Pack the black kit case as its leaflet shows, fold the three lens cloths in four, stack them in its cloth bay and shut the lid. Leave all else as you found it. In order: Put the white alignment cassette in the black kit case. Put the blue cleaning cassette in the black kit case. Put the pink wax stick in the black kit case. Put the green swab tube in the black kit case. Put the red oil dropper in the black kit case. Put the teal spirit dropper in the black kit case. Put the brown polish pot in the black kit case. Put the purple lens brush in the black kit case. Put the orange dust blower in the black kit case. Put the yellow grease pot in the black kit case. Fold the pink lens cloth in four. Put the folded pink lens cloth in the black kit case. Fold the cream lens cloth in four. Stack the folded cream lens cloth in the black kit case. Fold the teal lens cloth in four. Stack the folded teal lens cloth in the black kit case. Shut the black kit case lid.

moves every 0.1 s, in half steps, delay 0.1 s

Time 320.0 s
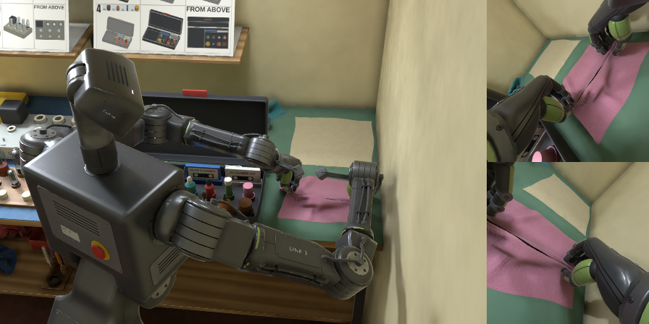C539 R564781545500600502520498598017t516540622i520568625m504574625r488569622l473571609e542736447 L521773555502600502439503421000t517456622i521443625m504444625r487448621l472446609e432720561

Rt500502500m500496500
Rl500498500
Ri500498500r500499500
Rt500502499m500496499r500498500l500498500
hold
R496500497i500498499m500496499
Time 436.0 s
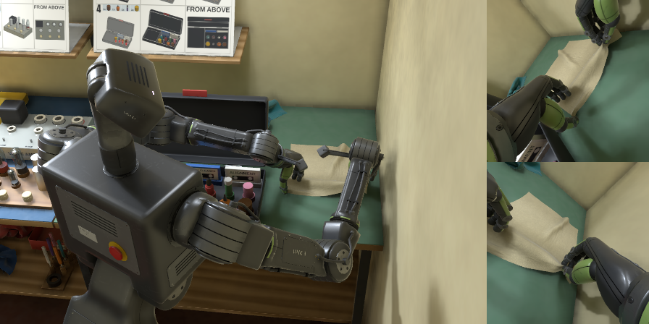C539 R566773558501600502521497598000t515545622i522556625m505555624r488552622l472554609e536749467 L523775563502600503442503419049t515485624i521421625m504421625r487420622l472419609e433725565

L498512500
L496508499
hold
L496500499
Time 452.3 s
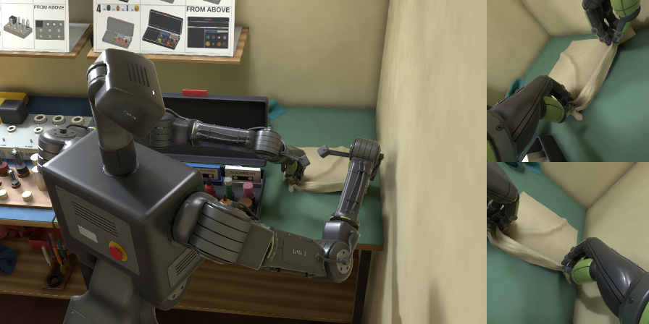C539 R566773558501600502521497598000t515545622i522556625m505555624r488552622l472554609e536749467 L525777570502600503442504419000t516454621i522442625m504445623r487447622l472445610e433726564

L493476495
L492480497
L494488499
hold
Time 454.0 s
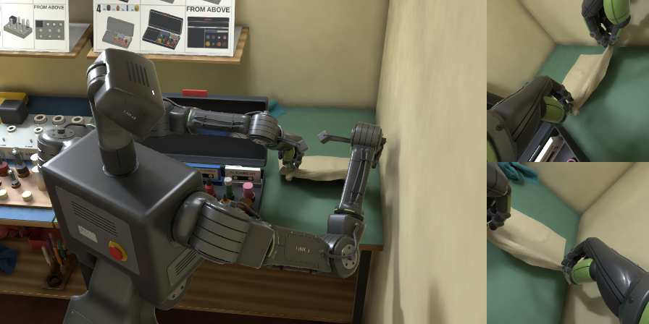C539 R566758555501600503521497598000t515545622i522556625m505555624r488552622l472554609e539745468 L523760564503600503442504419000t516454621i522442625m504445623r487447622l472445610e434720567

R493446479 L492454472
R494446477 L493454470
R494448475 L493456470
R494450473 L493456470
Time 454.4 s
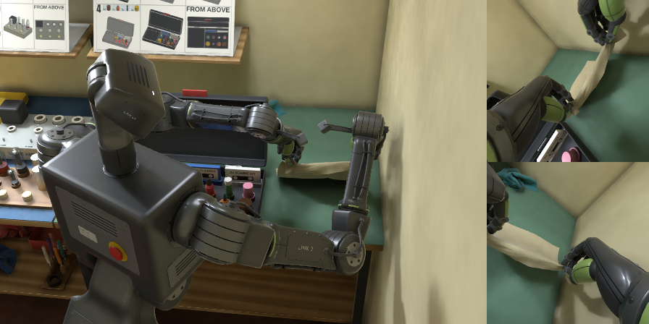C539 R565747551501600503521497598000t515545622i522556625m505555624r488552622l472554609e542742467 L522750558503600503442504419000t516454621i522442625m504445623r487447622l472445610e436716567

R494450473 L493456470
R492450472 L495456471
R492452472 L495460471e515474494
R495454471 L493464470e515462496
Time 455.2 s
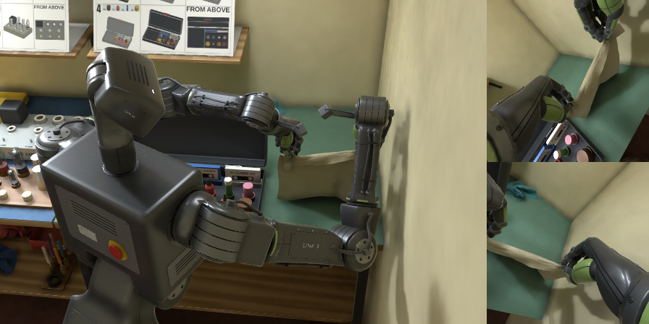C539 R564729539501600503522497598000t515545622i522556625m505555624r488552622l472554609e547735464 L520735545503600503442504419000t516454621i522442625m504445623r487447622l472445610e441704565

R493474470e523478467 L494478473e509456493
R494474473e521474467 L494476475e507456493
R495480479e517478472 L493482479e505464493
R495486483e512484478 L494488485e505474493
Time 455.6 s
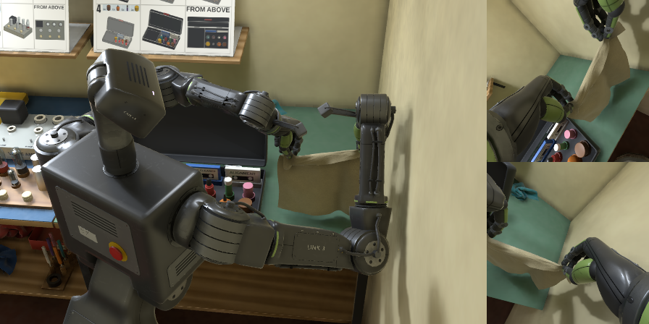C539 R563724533501600503522497598000t515545622i522556625m505555624r488552622l472554609e551731458 L520730540503600503442504419000t516454621i522442625m504445623r487447622l472445610e442694564

R496488489e509486483 L496490489e503478494
R497490493e508488487 L497492493e503482496
R496494497e506492491 L496494497
Re501500496
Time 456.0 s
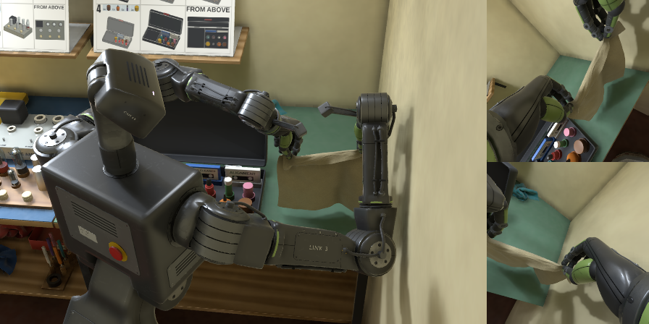C539 R563722531501600502522497598000t515545622i522556625m505555624r488552622l472554609e554727454 L519729538503600503442504419000t516454621i522442625m504445623r487447622l472445610e443689563

hold
hold
hold
hold
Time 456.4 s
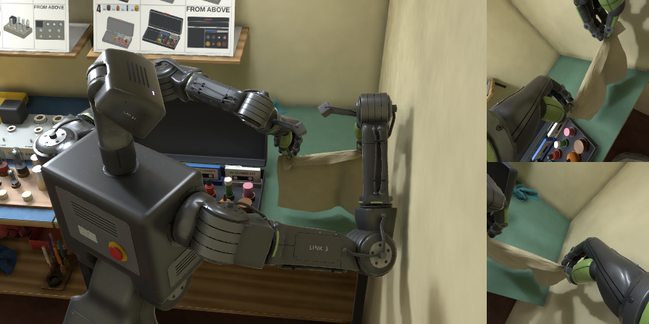C539 R562722531501600503522497598000t515545622i522556625m505555624r488552622l472554609e554727453 L519729538503600503442504419000t516454621i522442625m504445623r487447622l472445610e443688563

hold
hold
hold
hold
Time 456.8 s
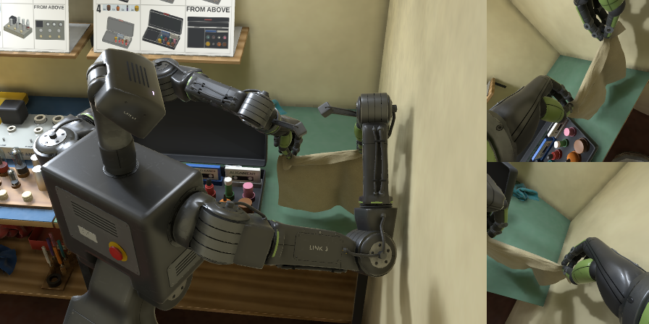C539 R563722531501600503522497598000t515545622i522556625m505555624r488552622l472554609e554727453 L519729538503600503442504419000t516454621i522442625m504445623r487447622l472445610e443688563

hold
hold
hold
hold
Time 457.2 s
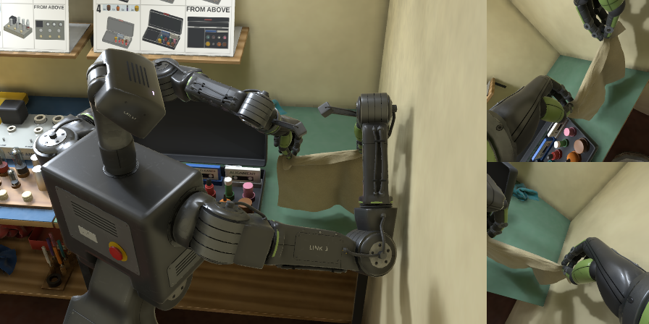C539 R563722531501600502522497598000t515545622i522556625m505555624r488552622l472554609e554727453 L519729538503600503442504419000t516454621i522442625m504445623r487447622l472445610e443688563

hold
hold
R496496499500502500500
hold
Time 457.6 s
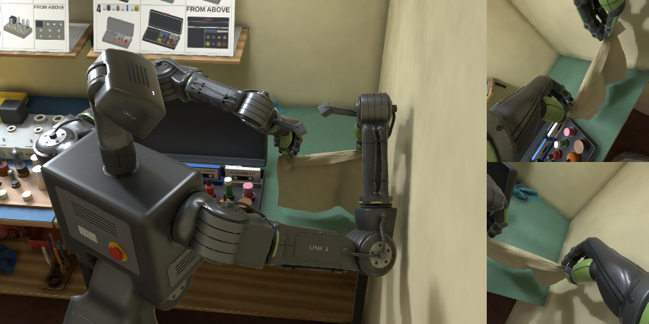C539 R563722531501600503522497598000t515545622i522556625m505555624r488552622l472554609e554727453 L519729538503600503442504419000t516454621i522442625m504445623r487447622l472445610e443688563

hold
R498500500 L496500499
R498502502 L496502501e500488498
R498508502 L495508503e498486500
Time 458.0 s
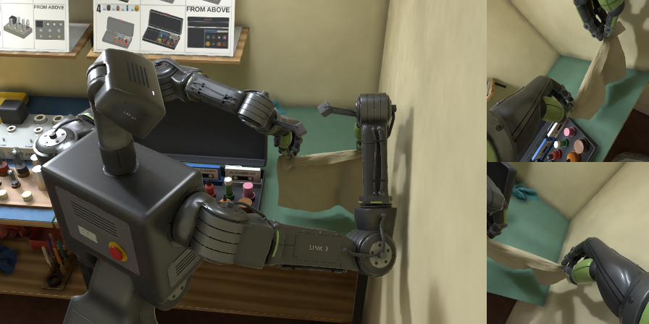C539 R562723531501600502522497597000t515545622i522556625m505555624r488552622l472554609e554727453 L519729538503600503442504419000t516454621i522442625m504445623r487447622l472445610e443689563

R497512504 L495510505500500500500e498488500
R499516506 L495514505e498500502
R499518508 L497516508e497508504
R497518508 L497516508e500510502
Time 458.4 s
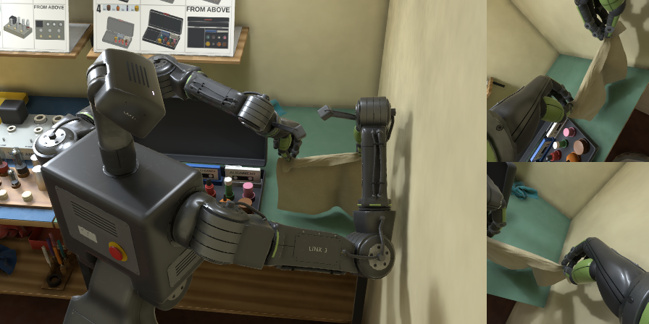C539 R563726532501600502522498597000t515545622i522556625m505555624r488552622l472554609e553729453 L519732539502600503442504419000t516454621i522442625m504445623r487447622l472445610e442686564

R499518508 L496516510
R499518508 L498514512
R498516510 L500512514
R498516512 L499512516
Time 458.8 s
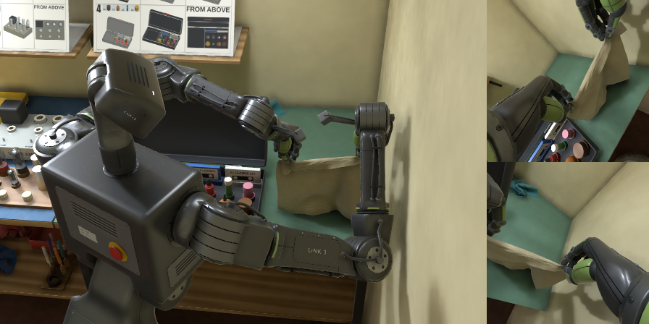C539 R563730534501600502522497597000t515545622i522556625m505555624r488552622l472554609e552731453 L519736541502600503442504419000t516454621i522442625m504445623r487447622l472445610e441688565

R500516514 L499512518
R499514516 L499512520
R499514518 L499510520
R499512522 L499510520
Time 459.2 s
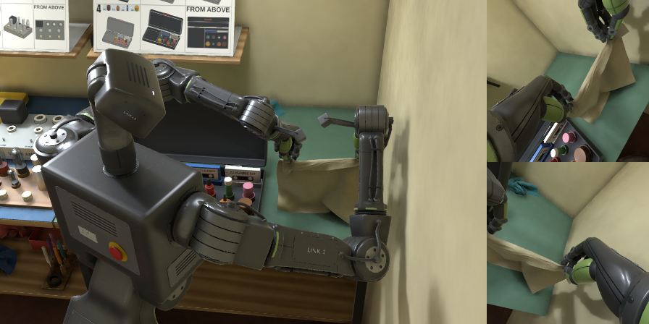C539 R563734537501600502522498597000t515545622i522556625m505555624r488552622l472554609e551733454 L520739545502600503441504419000t516454621i522442625m504445623r487447622l472445610e439690566

R501510522 L501510520e495518505
R501510522 L501512522
R501512522 L501514522
R500512524 L499516522
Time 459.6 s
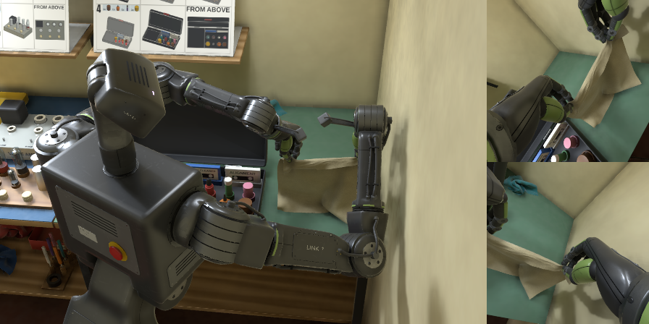C539 R564738542501600502522498597000t515545622i522556625m505555624r488552622l472554609e550733457 L520742550502600503442504419000t516454621i522442625m504445623r487447621l472445610e438693567

R500516524 L499518520
R500518524 L501520520
R500520524 L501520522
R500522524 L500520524
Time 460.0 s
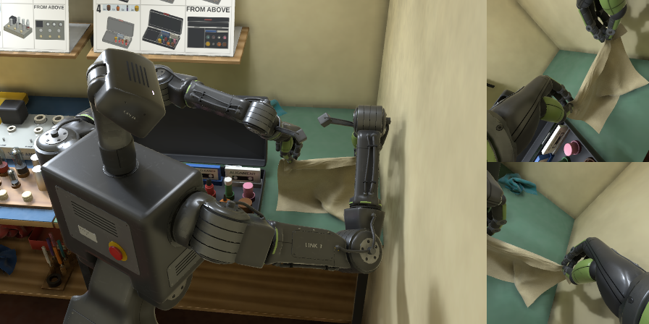C539 R565742547501600502522498597000t515545622i522556625m505555624r488552622l472554609e549734460 L521746555502600503442504419000t516454621i522442625m504445623r487447622l472445610e437696569

R500524524 L499522522
R502524525 L499522522
R502522525 L501520522
R500520524 L501518520
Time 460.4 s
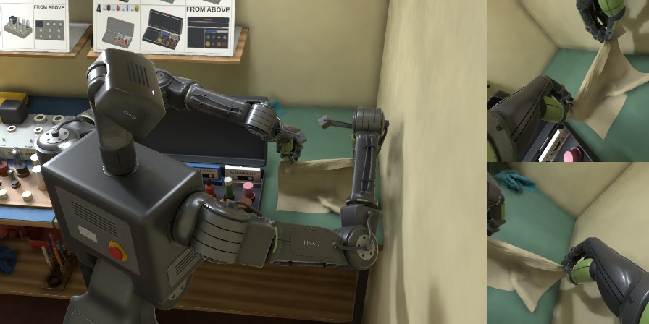C539 R566747553501600502522498597000t515545622i522556625m505555624r488552622l472554609e547735464 L522751560502600503442504419000t516454621i522442625m504445623r487447622l472445610e435699570

R500522524 L499520518
R501522522 L499520520
R501520520 L499518520
R499520520 L499518518
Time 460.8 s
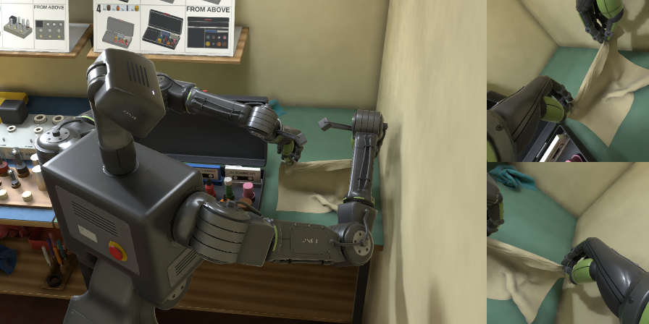C539 R566753558501600502522498597000t515545622i522556625m505555624r488552622l472554609e545736467 L522756565502600503441504419000t516454621i522442625m504445623r487447622l472445610e434702570

R501520520 L499520518
R499518518 L499516516
R499514516 L500512514
R498510512 L499508508
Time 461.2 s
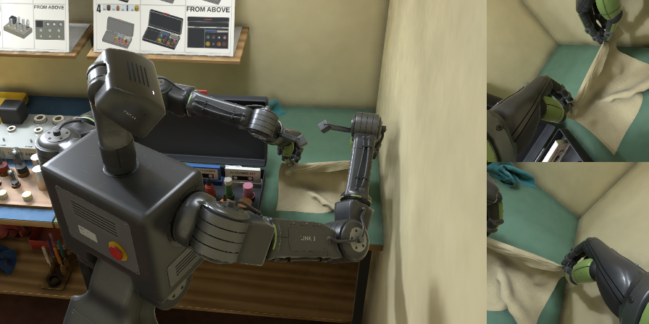C539 R567757562501600502522498597000t515545622i522556625m505555624r488552622l472554609e544737470 L523760568502600503442504419000t516454621i522442625m504445623r487447622l472445610e434704570

R499504506 L497506506
R498500502
hold
hold
hold
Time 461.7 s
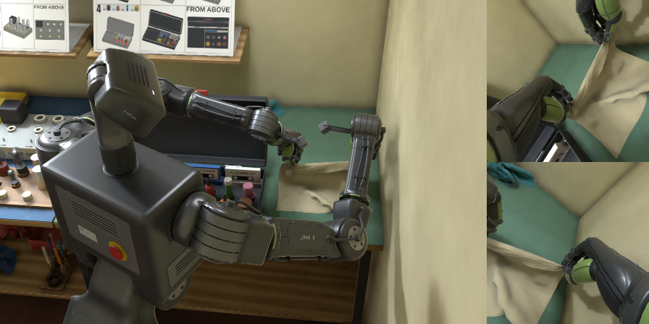C539 R567759564501600502522497597000t515545622i522556625m505555624r488552622l472554609e543737471 L523761570502600503442504419000t516454621i522442625m504445623r487447621l472445610e433706570

R498494502
hold
R497490504
R499488508
R498484510
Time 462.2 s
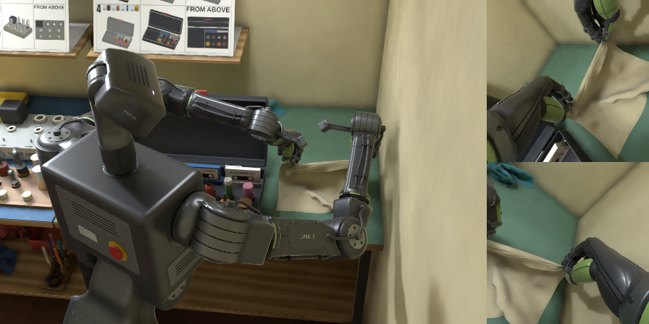C539 R567758565501600503522497597000t515545622i522556625m505555624r488552622l472554609e543737472 L523761570502600503442504419000t516454621i522442625m504445623r487447622l472445610e433706570

R498484510
R500482510
R500482510
R500482510
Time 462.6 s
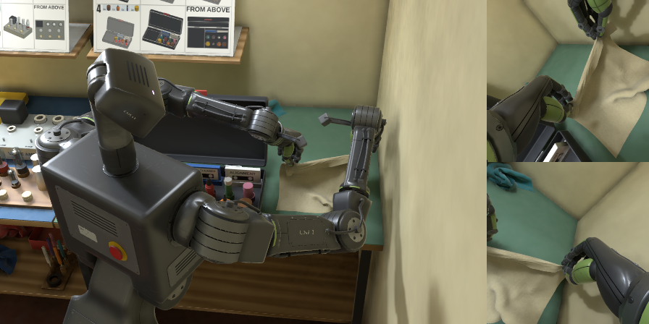C539 R568755567501600502522497597000t515545622i522556625m505555624r488552622l472554609e543734475 L523761570502600503442504419000t516454621i522442625m504445623r487447622l472445610e433705570

R500482512
R498484510
R499486508
R499488506
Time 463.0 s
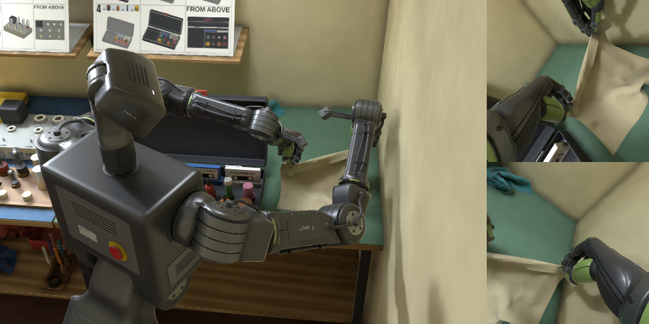C539 R568752570501600502522498597000t515545622i522556625m505555624r488552622l472554609e543732478 L523761570502600503442504419000t516454621i522442625m504445623r487447621l472445610e433705570

R500492502
R500494500
hold
R498496500502500500500
hold
